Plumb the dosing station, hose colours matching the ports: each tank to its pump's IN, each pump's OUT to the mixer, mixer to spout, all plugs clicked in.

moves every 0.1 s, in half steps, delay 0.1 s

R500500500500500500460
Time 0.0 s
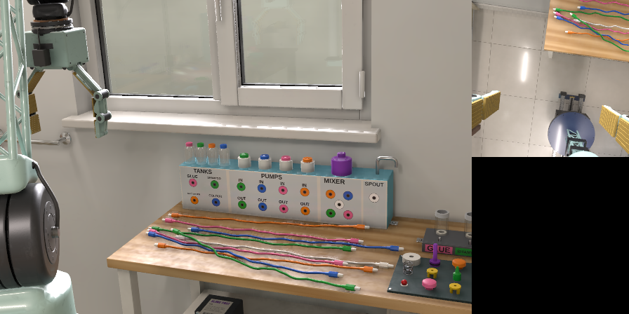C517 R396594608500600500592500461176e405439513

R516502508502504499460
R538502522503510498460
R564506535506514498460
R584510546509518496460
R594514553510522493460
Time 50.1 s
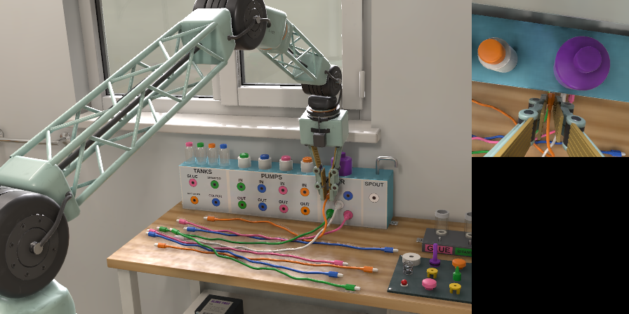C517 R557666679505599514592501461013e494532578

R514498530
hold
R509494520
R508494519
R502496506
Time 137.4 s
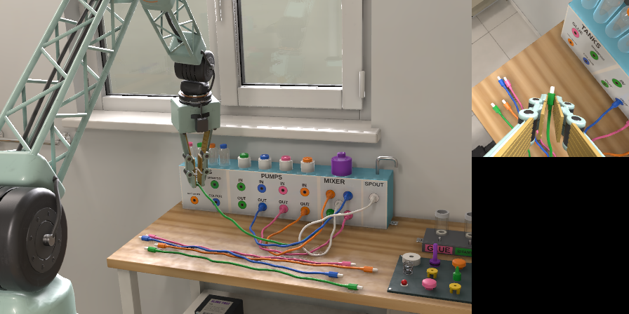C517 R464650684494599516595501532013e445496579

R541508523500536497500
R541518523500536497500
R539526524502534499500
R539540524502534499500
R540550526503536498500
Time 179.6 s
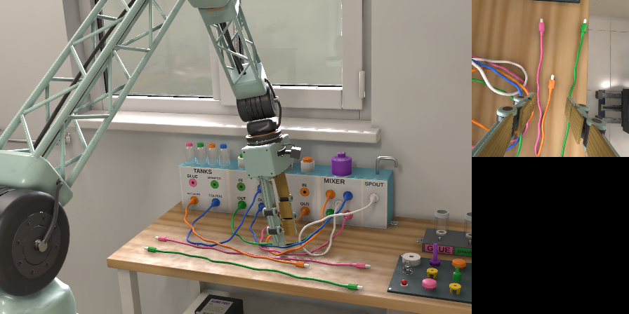C517 R520671625515599492453500412060e473495567

R520550491500502500500
R521556488
R522550489
R517542490
R513530494
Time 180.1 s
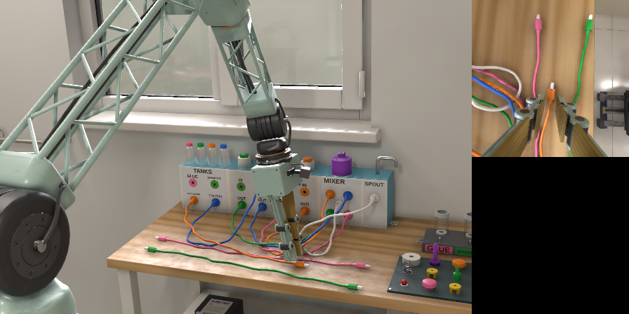C517 R526684622514599491452499412022e479503571

R507522495
R503510498
hold
hold
hold
R500500500500500500478
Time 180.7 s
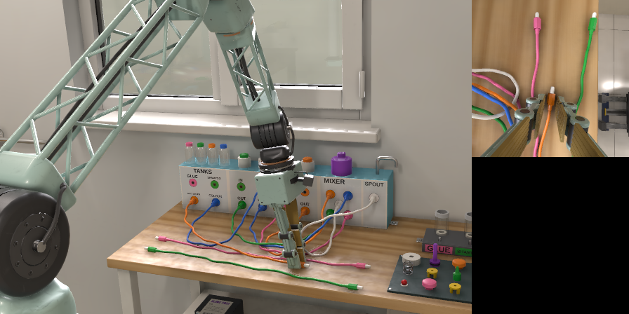C517 R527688622515599492452500412022e481506572

hold
hold
hold
hold
hold
R500484500
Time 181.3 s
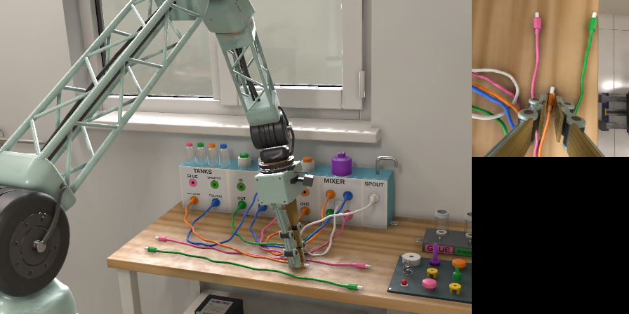C517 R527688622515599492452500412013e481506572

R500460503500498500500
R499430508500492500500
R501410519500482500500
R502406528498474501500
R504416537498468501500
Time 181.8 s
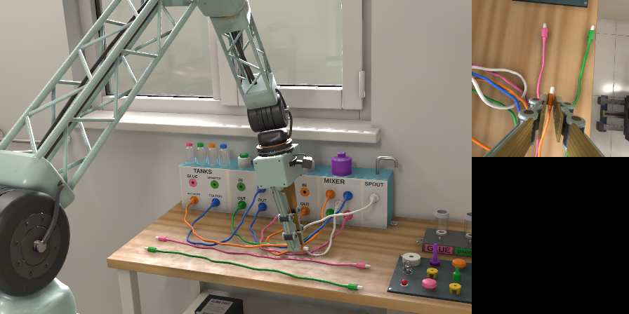C517 R527674624516599494458501409013e477497567

R504434541497466500500
R504444541499464498500
R504458544500464500500
R504464544503462500500
R504472544500462500500
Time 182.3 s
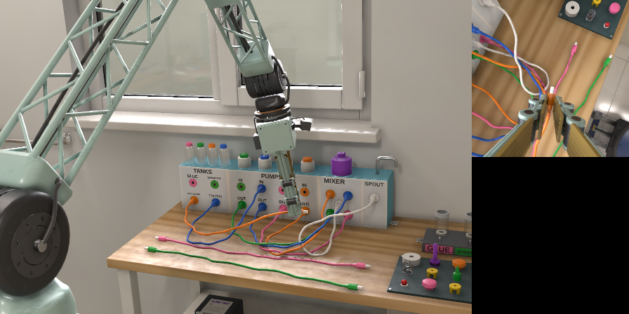C517 R528655634517598498490499400013e473489563

R507478544502464499500
R505486545502464499500
R507490544503464500500
R505492545503464500500
R508496546503464500500
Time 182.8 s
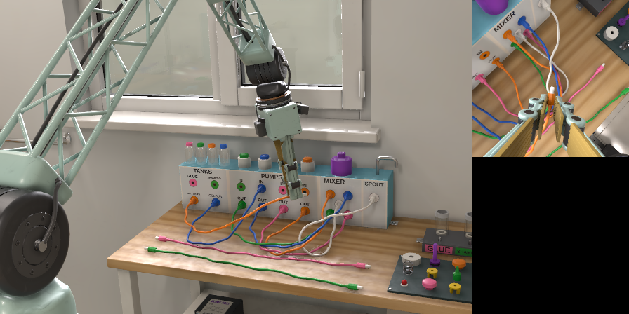C517 R529650647517599503526499403013e472490564

R508500546502464499500
R508506543502464499500
R507508544503464500500
R508510546503464500500
R508514546503464500500
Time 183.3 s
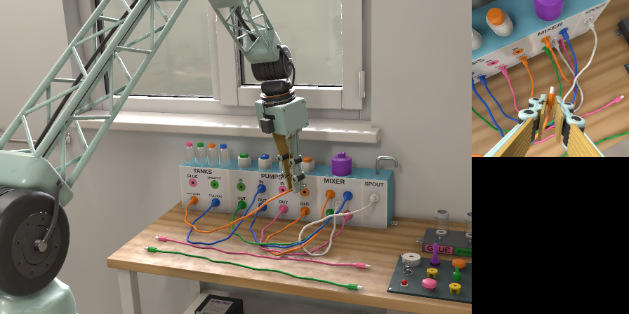C517 R531650660514599509560499420013e475498569

R510520545503464500500
R508522543503464500500
R510528545504464499500
R512534548503464498500
R515544553502466499500
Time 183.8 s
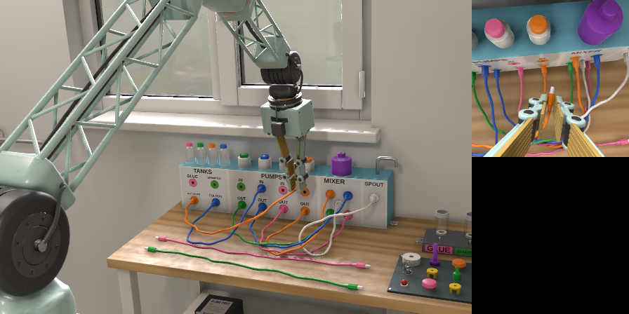C517 R534656672509599513582500443013e478507574

R513546550503474500500
R512538538504486499500
R508522521
R504510509
R500502500502500499500
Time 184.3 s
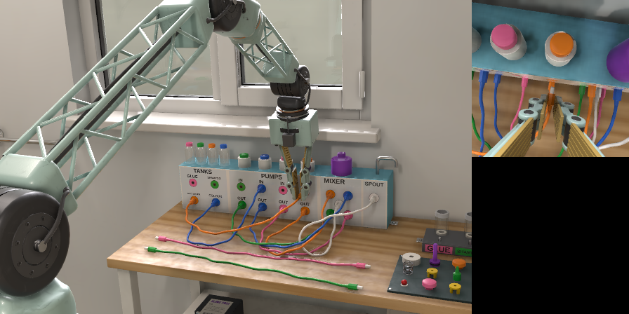C517 R537666683507599515592500460013e482523581

hold
hold
R503500508
R506500515500498500500
R508500521
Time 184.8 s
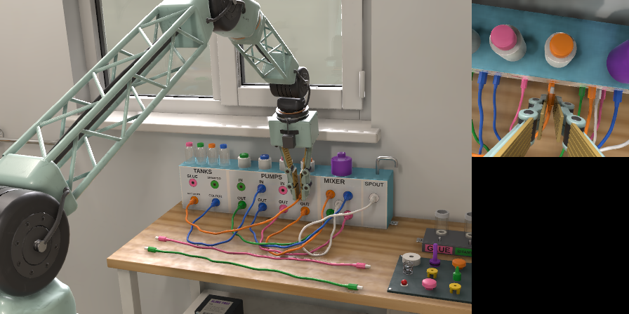C517 R537666683507598516592500460013e482523581

R508500521
R509498520
R510498525
R511498526
R514496530508500497500
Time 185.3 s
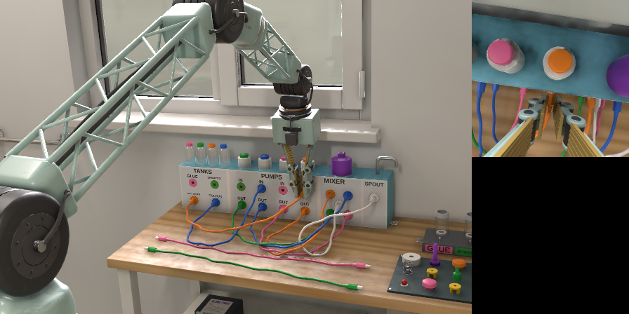C517 R539666687506599514592500461013e483529583

R514496530
hold
R510494525
R509494523
R504498509
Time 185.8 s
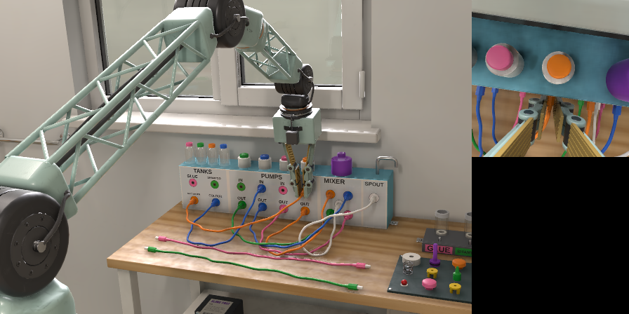C517 R539666688506599513592500461013e484531584

R498500497506500498500
R498500494
R497500495
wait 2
R497498495498500501510
R497496495
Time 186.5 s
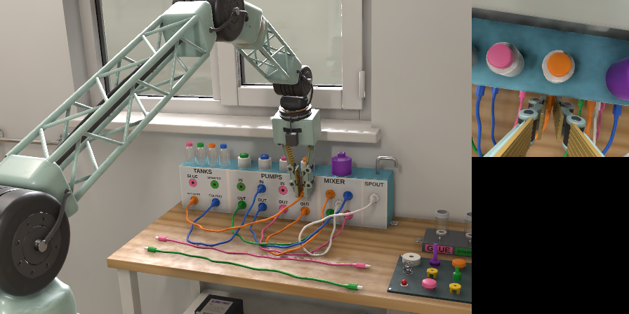C517 R539666688507598516592500461013e483528583

hold
hold
R500496500
R499494498
R492474489500496500500
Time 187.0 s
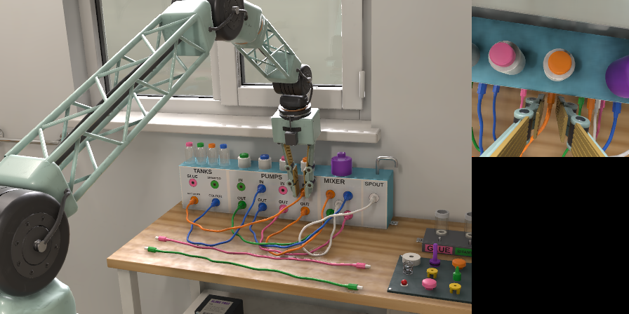C517 R539665688506599516592500461023e483527582

R482452481500490500500
R463444475500480500500
R446456472498468501500
R437472476497462500500
R433484481498462501537
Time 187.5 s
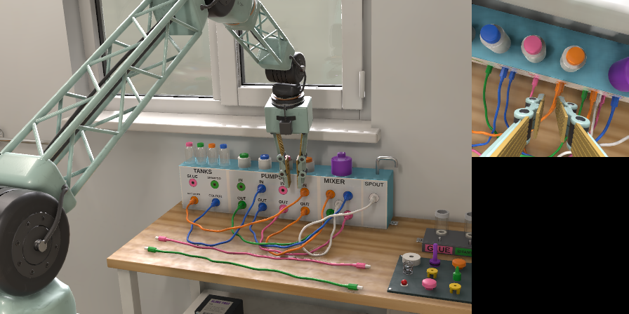C517 R531655683505598518597500475023e479513577

R425494484498462501500
R420498483497462502500
R412498483497462502500
R411500482497462502500
R406500481497462502500
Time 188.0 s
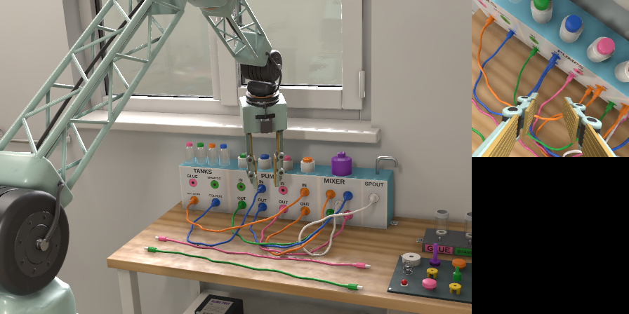C517 R510652678499598518599499512056e469502575

R403502480497462502500
R401506482498462504500
R401506482498462504500
R405510484498462504500
R406512485500462503500
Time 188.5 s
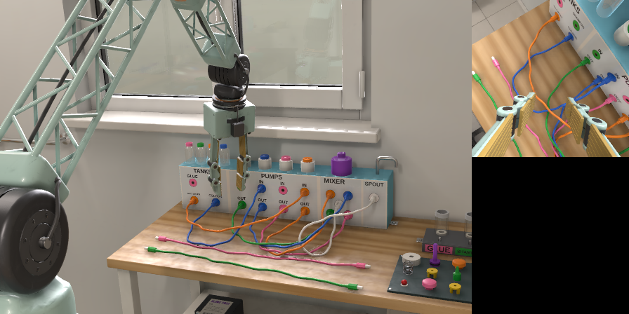C517 R484653673493598516589499547060e457494574

R412516486498462501500
R416522486497462502500
R424528490498462504500
R431534490498464504500
R435542495500464503500
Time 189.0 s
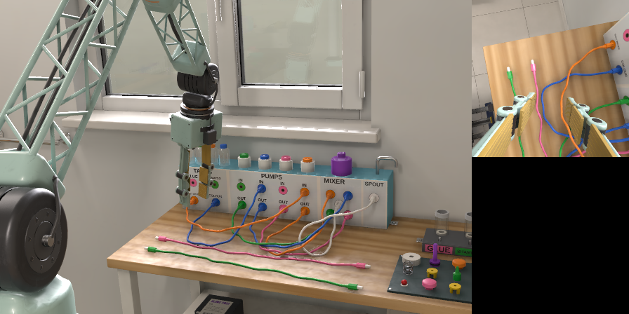C517 R460658669488599512566499575060e447493577

R442548497500466503500
R457546501498478501500
R471538504498490501500
R485520503501496502500
hold
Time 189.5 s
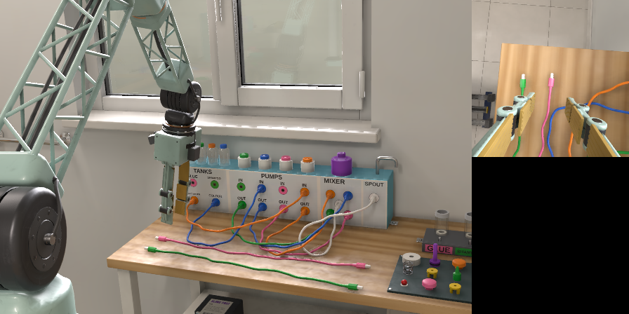C517 R446670669485599507546500589060e441500584

hold
hold
R495516503500500500462
R487532506500498500500
R480550509
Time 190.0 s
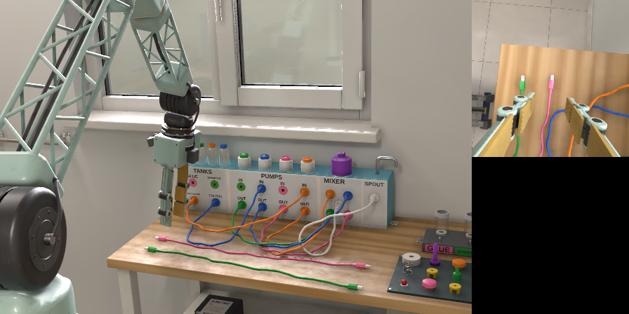C517 R445671669485599508545500589060e440501584

R477554509
R480552509
R483542510
R486530505
R491520504
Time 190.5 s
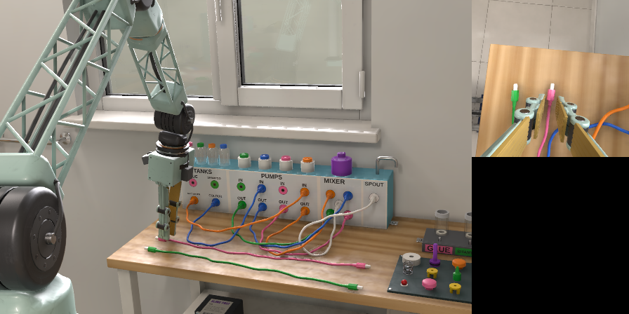C517 R440685671485599507544501590022e438511591

R497508502
R500502500
hold
hold
R500500500500500500478
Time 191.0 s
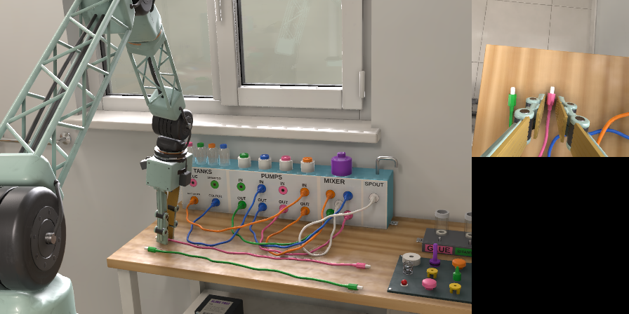C517 R439688672485599508544500590022e437513592

hold
hold
hold
hold
hold
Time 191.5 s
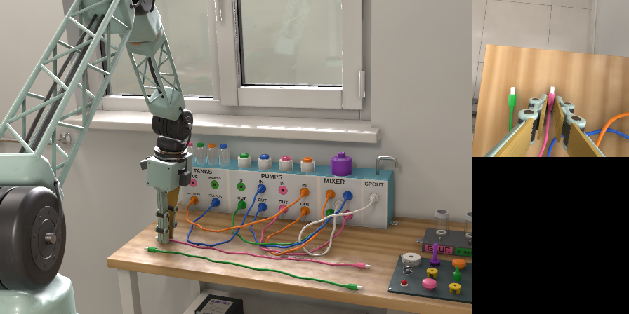C517 R439688672485599508544500590013e437513592

R500496500
R501474502
R501446504500504500500
R504416512500512500500
R508404521498520501500
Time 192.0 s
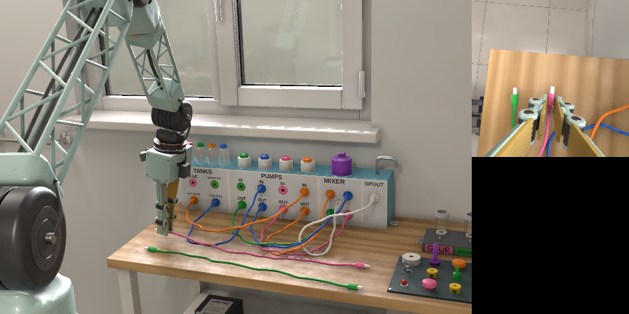C517 R439679673485598509547499588013e437509590

R509408530498528501500
R511420536498534501500
R511436536499536498500
R511448536500538500500
R510462535500536500500
